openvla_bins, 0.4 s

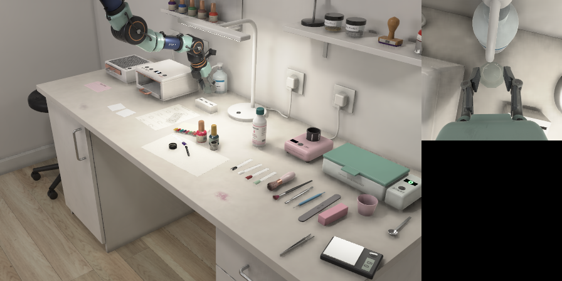R -12 -229 1984, 27 63 73, 81 27 -52, 48. Base. Camera 1511, -1 -89 -46

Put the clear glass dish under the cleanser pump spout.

134 136 142 128 128 128 117 128 128 128
